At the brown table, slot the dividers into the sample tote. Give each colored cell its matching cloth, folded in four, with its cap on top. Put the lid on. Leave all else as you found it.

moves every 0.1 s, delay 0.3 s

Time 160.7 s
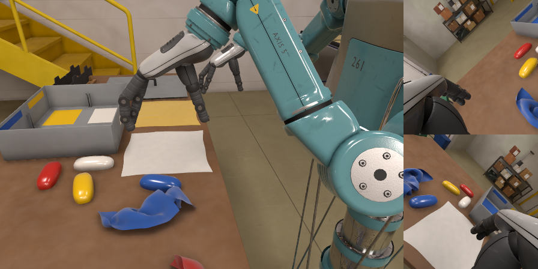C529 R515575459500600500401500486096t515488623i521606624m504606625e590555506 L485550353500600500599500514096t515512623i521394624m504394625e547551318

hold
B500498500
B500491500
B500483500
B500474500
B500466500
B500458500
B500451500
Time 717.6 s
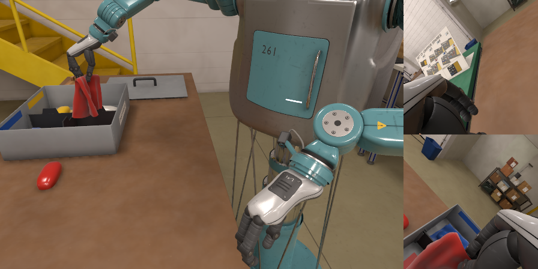C529 R403571472493600498403493477000t513534625i517548625m504549626e471503536 L522596328489599491579514560030t515476624i521431625m504431625e616538325

R499520501501495499500
R500520501501496499500
R500519500500496499500
R501519500500496498500
R506516501
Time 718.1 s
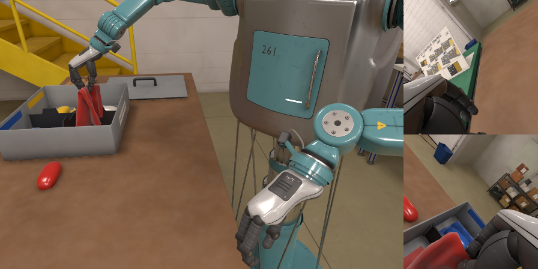C529 R402581473494600499406494467000t513534625i517548625m504549626e470504535 L522596328489599491579514560030t515476624i521431625m504431625e616538325

R511511502501499499500
R516508502501499499500
R517507503
R518507503500500499500
R519507503500500498500
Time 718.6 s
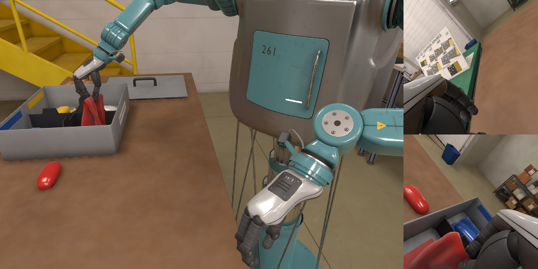C529 R406589474497600499407497463000t513534625i517548625m504549626e468506534 L522596328489599491579514560030t515476624i521431625m504431625e616538325

R518507503
R517508503501500499500
R513509502
R508510501
R504509500500500499500
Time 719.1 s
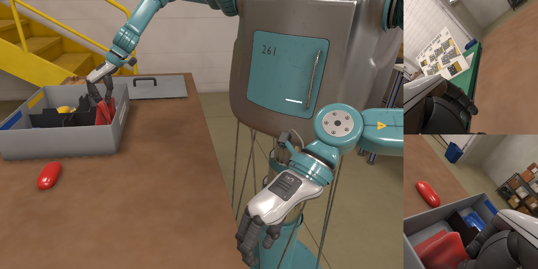C529 R415592475499600499407499462000t513534625i517548625m504549626e471504536 L522596328489599491579514560030t515476624i521431625m504431625e616538325

R503507500
hold
hold
R500500500
hold
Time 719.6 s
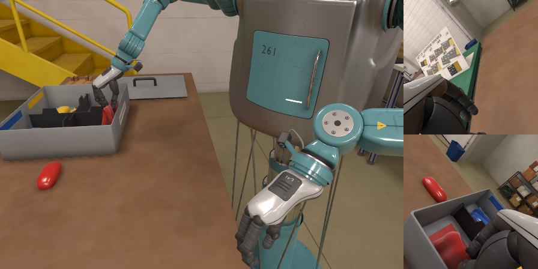C529 R419597476500600500407500463000t513534625i517548625m504549626e470505535 L522596328489599491579514560030t515476624i521431625m504431625e616538325

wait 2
R498502500500500501500
R496504500
R493506499499500501500
R491508499499501501500
R488510498499501502500
R486511498499501503500
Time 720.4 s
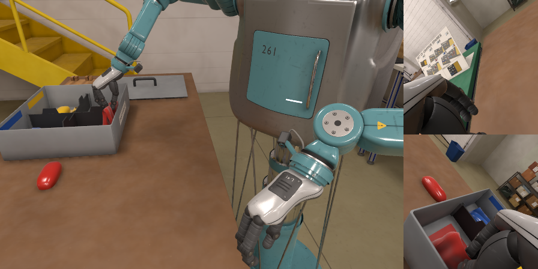C529 R418598475499600500407499463000t513534625i517548625m504549626e470505535 L522596328489599491579514560030t515476624i521431625m504431625e616538325

R485511498499501503500
R485511498500502502500
R486512498499502502500
R485512498499501503500
R485512498499501503500
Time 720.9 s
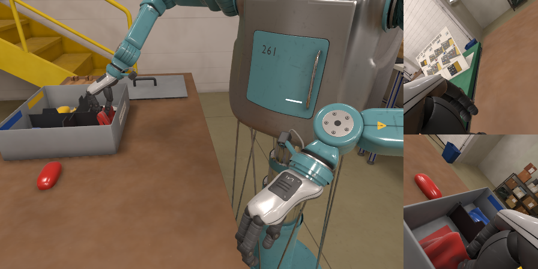C529 R411603475496600498407495464000t513534625i517548625m504549626e467510532 L522596328489599491579514560030t515476624i521431625m504431625e616538325

R485512498
R485512498499501502500
R485511498499502503500
R485511497
R485511497500501502500
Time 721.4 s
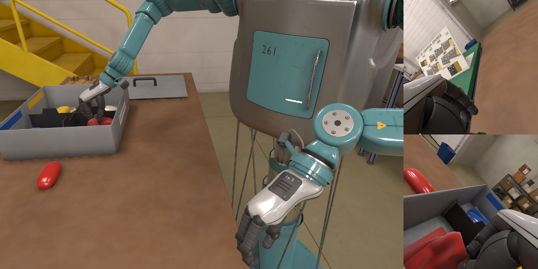C529 R403609474492600497406491466000t513534625i517548625m504549626e463516528 L522596328489599491579514560030t515476624i521431625m504431625e616538325

R487510498500501502500
R490509499499501502500
R492506499499501502500
R494504499
R497502499
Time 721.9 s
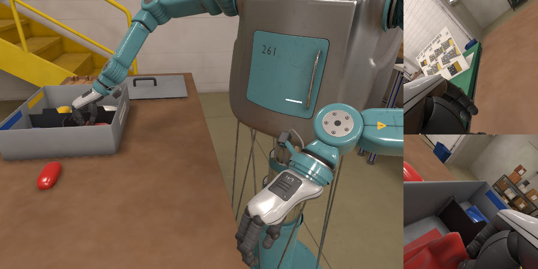C529 R396615472488599496406488469000t513534625i517548625m504549626e460522523 L522596328489599491579514560030t515476624i521431625m504431625e616538325

hold
hold
hold
hold
Rt504520493i502488495m501495497
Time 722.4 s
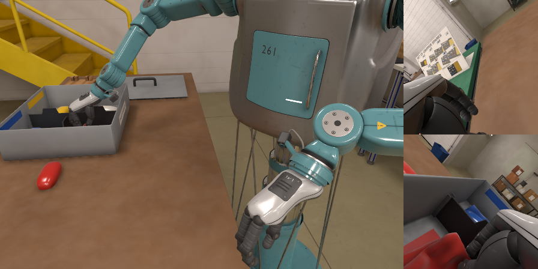C529 R393617472487599496406486469000t513534625i517548625m504549626e460525521 L522596328489599491579514560030t515476624i521431625m504431625e616538325

Rt503509497i503500499m500504499
R501500501t503497499i504514501m500513500
R502499501t502492500i503518502m500513500
R502498500t501489500i502518500m500514500
R502496500t500493501i501509500m500508500
R502495500t500498500i500503499
R501495500m500501500
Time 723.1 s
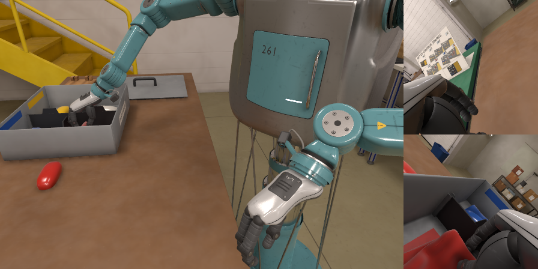C529 R394617472487599496406486469012t515533624i520559626m504560625e460524522 L522596328489599491579514560030t515476624i521431625m504431625e616538325

Ri500499500
R500499500
hold
hold
R500496500
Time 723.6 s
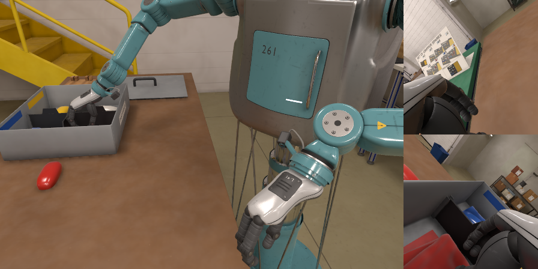C529 R394615472487599496406486470026t515526624i521568625m504568625e460523523 L522596328489599491579514560030t515476624i521431625m504431625e616538325

R501492500
R501487500500501499500
R501484500501502498500
R501479500501502498500
R500476500501502497500
R499474500501503496500
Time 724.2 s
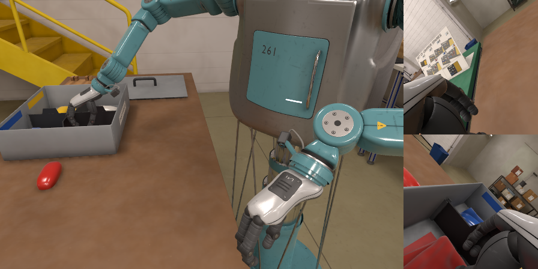C529 R395612472487599496406486470026t515526624i521567625m504568625e461521524 L522596328489599491579514560030t515476624i521431625m504431625e616538325

R498474500501504496500
R497473501501504496500
R497474500501504495500
R497477500501503496500
R497482500501502496500
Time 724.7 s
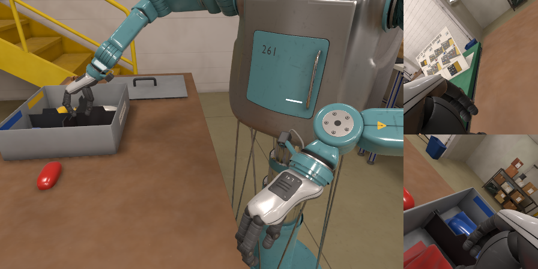C529 R394599473492600498404492475026t515526624i521567625m504568625e462515527 L522596328489599491579514560030t515476624i521431625m504431625e616538325

R497486500500502497500
R498490500500502498500
hold
R500498500
hold
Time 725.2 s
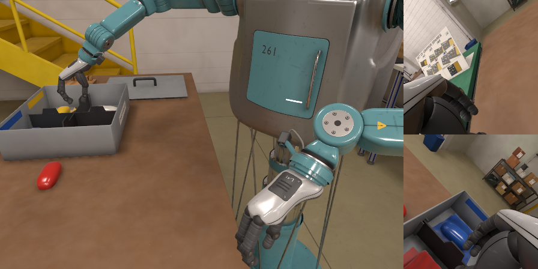C529 R393588473499600499402499480026t515526624i521567625m504568625e463512528 L522596328489599491579514560030t515476624i521431625m504431625e616538325

hold
hold
R499500495t500494500i500506500m500505500
R499500489t500489500i500511500m500511500
R499500481t500484500i500516500m500516500
R498499476500501500500t500483500i500517500m500517500
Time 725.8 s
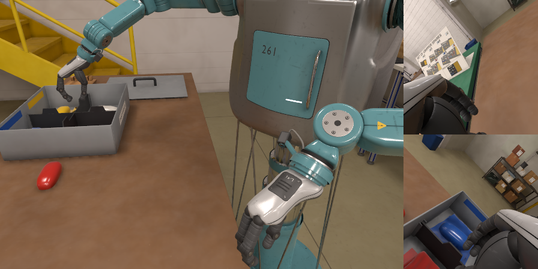C529 R393587473500600500402500481026t515526624i521567625m504568625e463512528 L522596328489599491579514560030t515476624i521431625m504431625e616538325

R498499469t500486500i500513500m500513500
R498499464
R498499461e486511475
R497499461500501500500e485509471
R497500461
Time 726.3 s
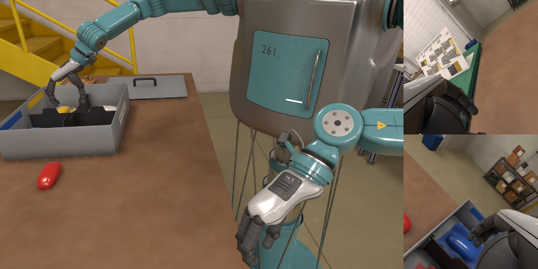C529 R392587460500600500402500482069t515505625i521589626m504589625e459516523 L522596328489599491579514560030t515476624i521431625m504431625e616538325

R498503462
R497507463
R496510463
R496512463
R496513464500500501500
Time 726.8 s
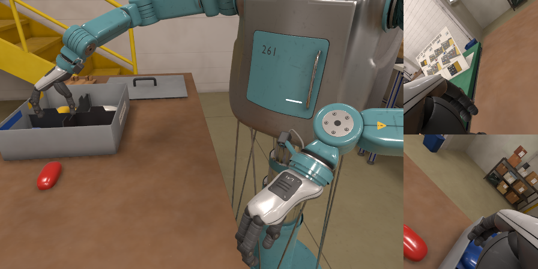C529 R391587440500600500402500482073t515502624i521590626m504591625e452522508 L522596328489599491579514560030t515476624i521431625m504431625e616538325

R497515467
R497518472
R498524480
R499529488
R499530495
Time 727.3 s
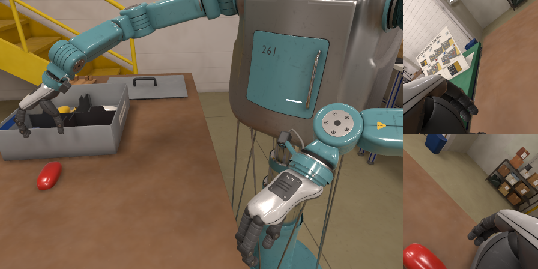C529 R388594422500600500402500483073t515502624i521590626m504591625e449529490 L522596328489599491579514560030t515476624i521431625m504431625e616538325

R500527498
R500521500
R500514500
R500508500
hold
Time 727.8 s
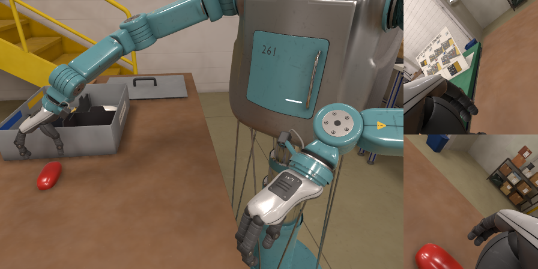C529 R388608417500600500402500482073t515502624i521590626m504591625e450536480 L522596328489599491579514560030t515476624i521431625m504431625e616538325

hold
hold
R500504500
R500509500
R500514500
R500518500e502505491
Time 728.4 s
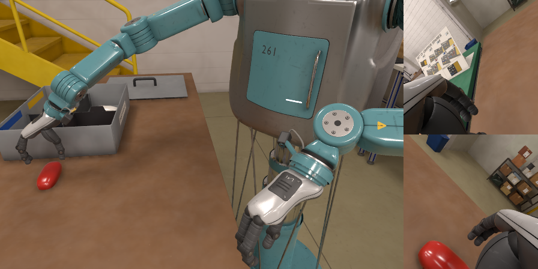C529 R388611417500600500402500483073t515502624i521590626m504591625e451538479 L522596328489599491579514560030t515476624i521431625m504431625e616538325

R501521500
R500520500
R501517500
R500512500
hold
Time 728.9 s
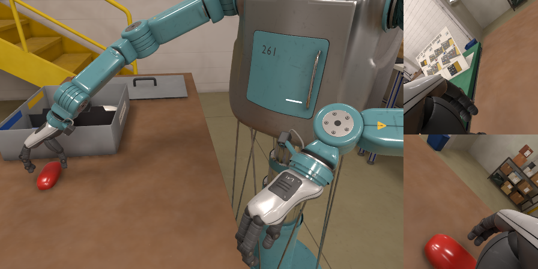C529 R388620417500600500402500482073t515502624i521590626m504591625e452541476 L522596328489599491579514560030t515476624i521431625m504431625e616538325

R500502501
hold
hold
hold
Rt500505500i500496500m500495500
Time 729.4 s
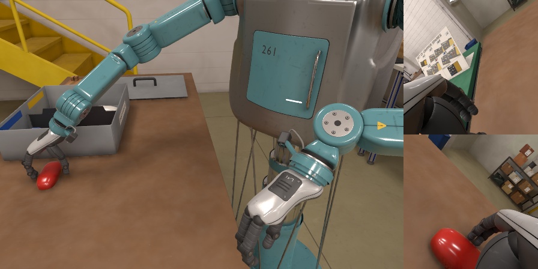C529 R388624417500600500402500483073t515502624i521590626m504591625e454544473 L522596328489599491579514560030t515476624i521431625m504431625e616538325

hold
Ri500496500m500495500
Rt500504500i500496500m500495500
Rt500504500i500496500m500495500
Rt500504500i500495500m500495500
Rt500504500i500495500m500495500
Rt500504500i500495500m500495500
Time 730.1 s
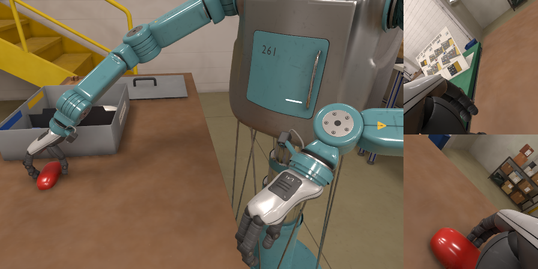C529 R388624417500600500402500483063t515507624i521586626m504585625e454544473 L522596328489599491579514560030t515476624i521431625m504431625e616538325

Rt500504500i500495500m500495500
Rt500504500i500495500m500495500
Rt500504500i500495500m500495500
Rt500499500i500494500m500499500
Rt500505499i500497499m500499499
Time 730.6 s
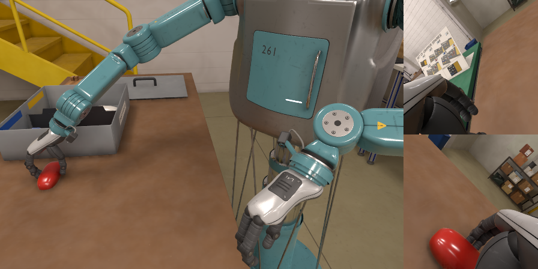C529 R388624418500600500402500483049t515513624i521578626m504577625e454544473 L522596328489599491579514560030t515476624i521431625m504431625e616538325

Rt501513499i500494499m500497499
Rt501519497i500492498m500495498
Rt501517498m500495499
Rt501517497i499489498m500493498
hold
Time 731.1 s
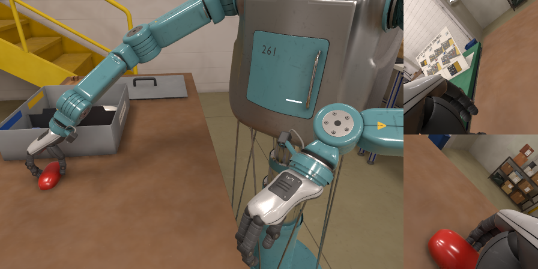C529 R388624417500600500402500483045t515515624i521575625m504574625e454544473 L522596328489599491579514560030t515476624i521431625m504431625e616538325

hold
R500494500
R500488500
R500480500
R500475499
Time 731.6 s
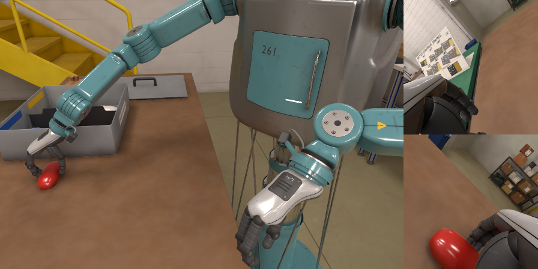C529 R388624417500600500402500482043t515516624i521575625m504574625e454544473 L522596328489599491579514560030t515476624i521431625m504431625e616538325

R499467500
R500462500
R500459500
R500460500501500499500e493480509
R501462503
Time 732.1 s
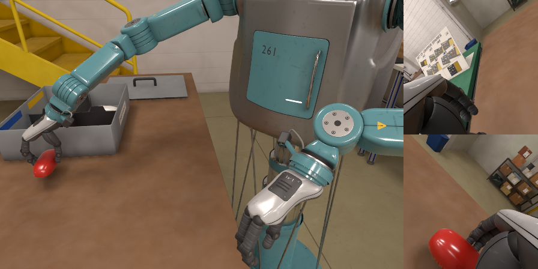C529 R388611417499600500402499483043t515516624i521575625m504574625e451539479 L522596328489599491579514560030t515476624i521431625m504431625e616538325

R502466508
R504475518
R507483527
R509489533
R510493537
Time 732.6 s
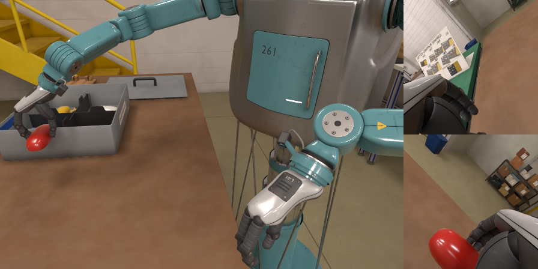C529 R389592420500600501402500483043t515516624i521575625m504574625e448530486 L522596328489599491579514560030t515476624i521431625m504431625e616538325

R510495539
R510495539
R509498539
R509500539
R508502540
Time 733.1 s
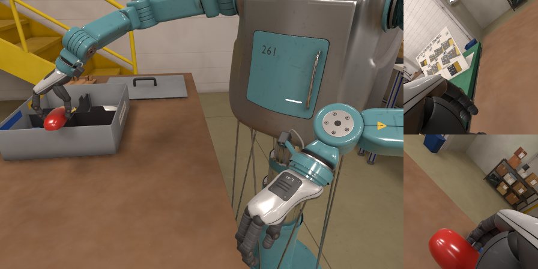C529 R394587438500600501402500483043t515516624i521575625m504574625e451524504 L522596328489599491579514560030t515476624i521431625m504431625e616538325

R508503540
R507504540
R507505539
R506504535
R506503529
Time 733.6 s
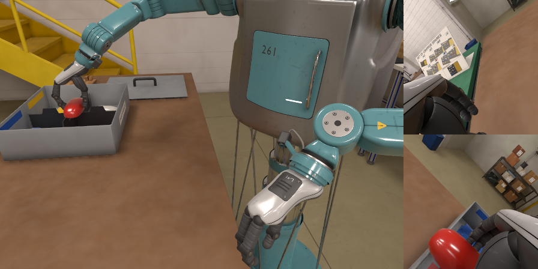C529 R398587459500600501402500483043t515516624i521575625m504574625e458517521 L522596328489599491579514560030t515476624i521431625m504431625e616538325

R504502521
R503502515
hold
hold
hold
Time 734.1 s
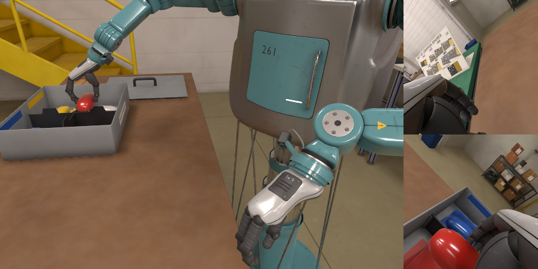C529 R401589474500600501402500483043t515516624i521574625m504574625e465510531 L522596328489599491579514560030t515476624i521431625m504431625e616538325

R500503501500501500500
R500508501
R500514501
R500518500
R500523501499501500500
R501527502
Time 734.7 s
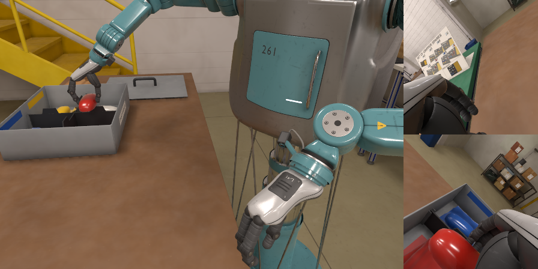C529 R402591475500600501401500483043t515516624i521574625m504574625e466510531 L522596328489599491579514560030t515476624i521431625m504431625e616538325

R501529501500501500500
R500529501500502500500
R500525501
R500520501
R500515501
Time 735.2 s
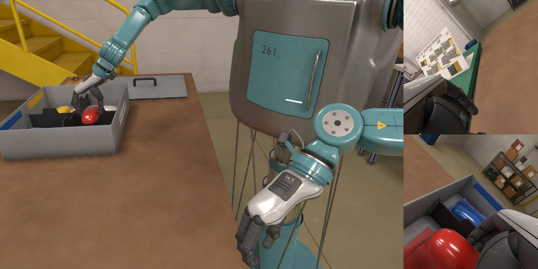C529 R402603476501600500401501484043t515516624i521574625m504574625e463515528 L522596328489599491579514560030t515476624i521431625m504431625e616538325

R501511501500501501500
R500505500
R500502500
hold
Rt500516497i500489498m500494499
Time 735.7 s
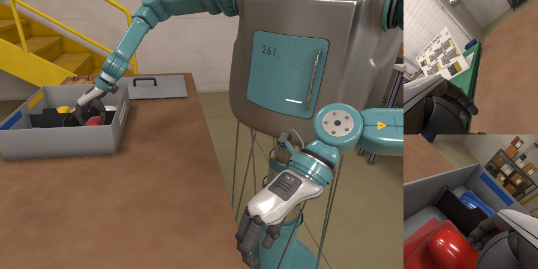C529 R402613476500600500401500486043t515516624i521574625m504574625e461519525 L522596328489599491579514560030t515476624i521431625m504431625e616538325

hold
hold
R500501500
R500503500
R500504500
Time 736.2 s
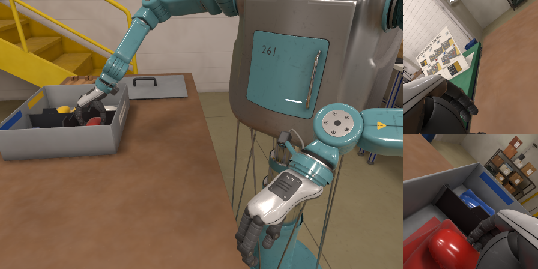C529 R402614476500600500401500487043t514516624i521574625m504574625e461520525 L522596328489599491579514560030t515476624i521431625m504431625e616538325

R500505500
R500505500
R500506500500499499500
R500506500
R500506500
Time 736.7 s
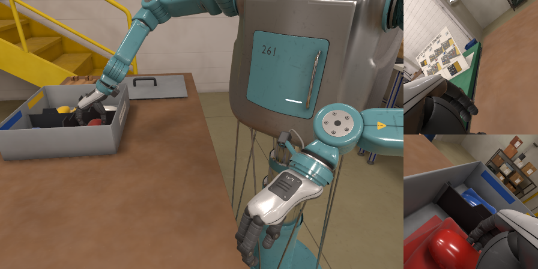C529 R402616476500600500401500487043t514516624i521574625m504574625e461521524 L522596328489599491579514560030t515476624i521431625m504431625e616538325

R501505499
R501505500
R500505500
R500504500
R500503500
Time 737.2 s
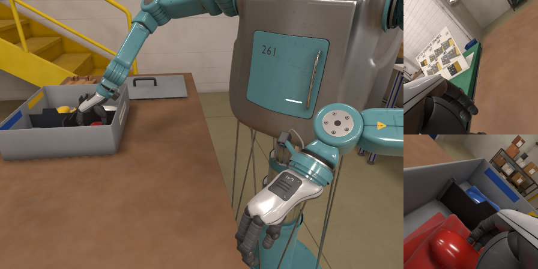C529 R402619476501600500401501486043t514516624i521574625m504574625e460522523 L522596328489599491579514560030t515476624i521431625m504431625e616538325

hold
hold
hold
Rt501514498i500491499
Rt500506500i500496500m500498500
Rt500499500i500501500m500501500
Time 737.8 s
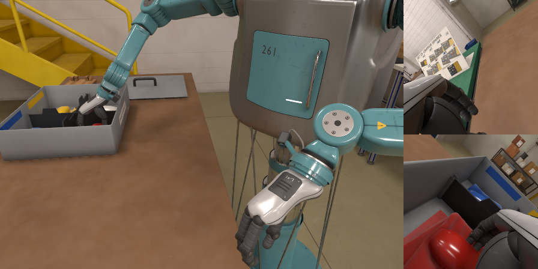C529 R402621476501600500401501486043t514516624i521574625m504574625e460524522 L522596328489599491579514560030t515476624i521431625m504431625e616538325

Rt500499500m500501500
Rt500499500i500502500m500502500
Rt500498500i500502500m500502500
Rt500496500i500505500m500505500
Rt501493500i500509500m500509500
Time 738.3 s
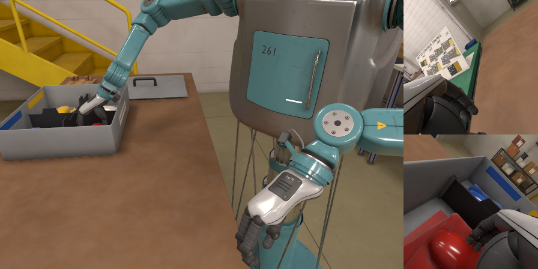C529 R402621476501600500401501486047t514514624i521576626m504576626e460524522 L522596328489599491579514560030t515476624i521431625m504431625e616538325

Rt501495500
Rt501498500
hold
hold
hold
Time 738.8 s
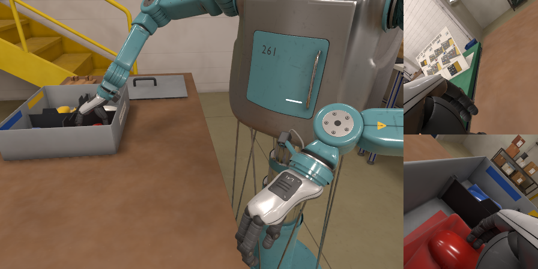C529 R402621476501600500401501486062t515508624i521585626m504585626e460524522 L522596328489599491579514560030t515476624i521431625m504431625e616538325

hold
R500496500
R500491500
R500484500
R500479500
R500474500
R500470500
R500468500
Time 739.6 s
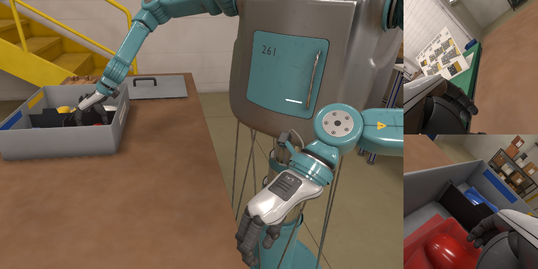C529 R402616476500600500401500486062t515508624i521586626m504585626e461521524 L522596328489599491579514560030t515476624i521431625m504431625e616538325

R500468500501500500500
R501468500
R501468500500500500500
R502468502
R504469503e511489512 Le501500500
